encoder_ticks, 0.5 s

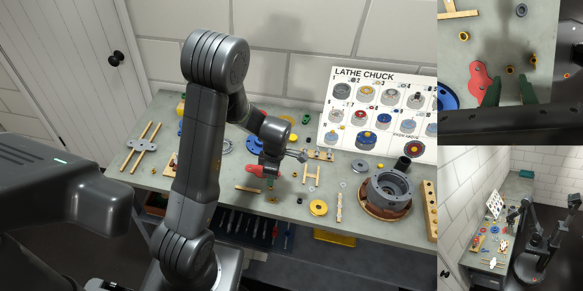R joints 15 35 108 0 38 -104, 414 -162 63, -1 1 -100, -100 1 1, 30. Torso joints 502. Base. Camera -203 -214 921, 63 23 -75, 28 -96 -7
2219,2445,3274,2051,2477,860,30,502,0,0,2048

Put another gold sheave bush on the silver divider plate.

2224,2456,3273,2046,2466,858,30,502,0,0,2048
